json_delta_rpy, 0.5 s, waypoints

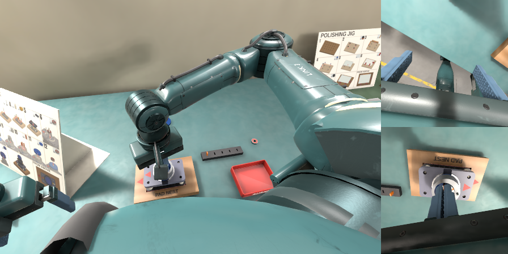R 316 -78 129, 0 -1 -100, 1 100 -1, 2. L 318 200 154, -1 0 -100, 0 -100 0, 110. Base. Head -30 48. Camera 97 -39 526, 58 -33 -74, -50 -87 0

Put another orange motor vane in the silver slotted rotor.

{"right": {"position": {"x": 0.0, "y": 0.0, "z": -12.6}, "grip": 0.00}, "base": {"forward": -0.1, "left": 0.2, "turn_left": 0.0}}
